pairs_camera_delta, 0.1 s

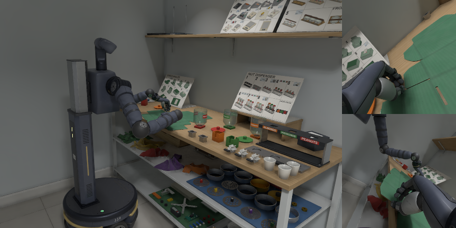R -61 75 1843, -24 71 66, -37 -69 62, 9, tips 20 33 125, 21 57 125, 4 57 126, -12 57 122, -28 59 109. L -31 -31 2244, 22 90 38, -85 37 -37, 3, tips 15 -39 124, 21 -57 125, 4 -57 126, -13 -57 122, -28 -59 109. Base. Camera 1354, 2 -96 -26

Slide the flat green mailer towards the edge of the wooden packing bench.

R: position x=-4 y=+0 z=+0 rotation rx=+0.3 ry=+0.1 rz=-0.4 grip=-9 thumb thumb_x=-8 thumb_y=+5 thumb_z=-1 index index_x=+0 index_y=+0 index_z=-1 ring ring_x=+0 ring_y=+0 ring_z=+0 little little_x=+0 little_y=+0 little_z=+0 | L: position x=-29 y=+4 z=+0 rotation rx=+0.0 ry=-2.0 rz=-0.3 grip=+8 thumb thumb_x=+0 thumb_y=+8 thumb_z=+2 index index_x=+0 index_y=+0 index_z=+0 middle middle_x=+0 middle_y=+0 middle_z=+0 ring ring_x=+0 ring_y=+0 ring_z=+0 little little_x=+0 little_y=+0 little_z=+0 | base forward=+0 left=+0 turn_left=+0.0
